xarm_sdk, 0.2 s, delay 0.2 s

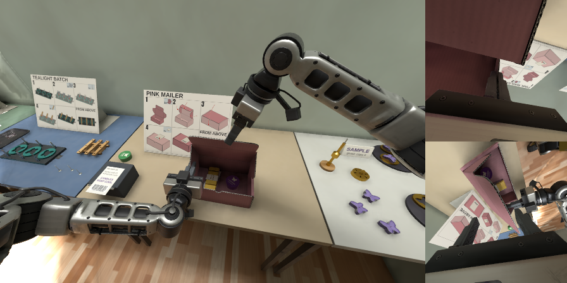R 469 -28 296, 13 32 -94, -94 35 -1, 79. L 475 108 128, 98 -6 -17, 6 100 -2, 2. Base. Head 5 41. Camera 124 7 558, 75 6 -66, 8 -100 0
right.set_servo_cartesian([469.4, -28.2, 296.5, -179.2, 20.2, -110.3])
right.set_gripper_position(609)
left.set_servo_cartesian([474.5, 108.2, 128.4, -173.7, 80.0, -177.4])
left.set_gripper_position(15)
base.move(0.0, 0.0, 0.0)
head.move(4.6, 41.4)

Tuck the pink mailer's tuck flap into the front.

right.set_servo_cartesian([511.5, 36.7, 297.1, -177.6, 7.2, -100.9])
left.set_servo_cartesian([474.6, 108.4, 127.9, -174.1, 79.8, -177.6])
left.set_gripper_position(0)
